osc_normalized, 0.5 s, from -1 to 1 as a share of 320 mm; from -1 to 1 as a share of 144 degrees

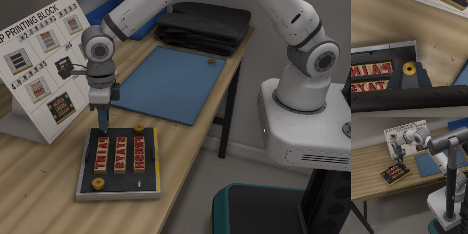R 621 221 60, 0 1 -100, 12 -99 -1, 26. Camera 397 988 655, 4 -81 -59, -100 -8 5

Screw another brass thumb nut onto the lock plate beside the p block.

[-0.003, 0.001, -0.020, 0.000, 0.000, 0.001, 0.63]
